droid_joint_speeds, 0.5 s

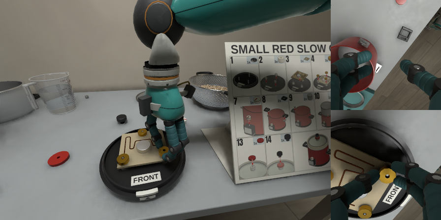R joints 89 37 -84 101 83 -78 -131, 408 -39 57, -3 -2 -100, -84 -55 3, 17, tips 0 -17 145, 12 15 146, -12 18 146. L joints 122 90 -103 100 -67 88 -119, 440 369 303, 0 0 -100, -87 -49 1, 40, tips 0 29 146, 12 -28 147, -12 -28 146. Torso joints 472. Base. Head -8 29. Camera 198 -12 270, 87 -12 -48, -14 -99 0

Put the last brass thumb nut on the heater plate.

[-0.10, 0.04, 0.11, 0.07, -0.11, -0.04, 2.21, 0.99, 0.000, 0.004, -0.001, 0.000, -0.004, -0.002, 0.000, -0.004, -0.002, 0.00, 0.00, 0.00, 0.00, 0.00, 0.00, 0.00, 0.69, 0.000, 0.000, 0.000, 0.000, 0.000, 0.000, 0.000, 0.000, 0.000, -0.001, 0.000, 0.000, 0.000, 0.00, 0.00]
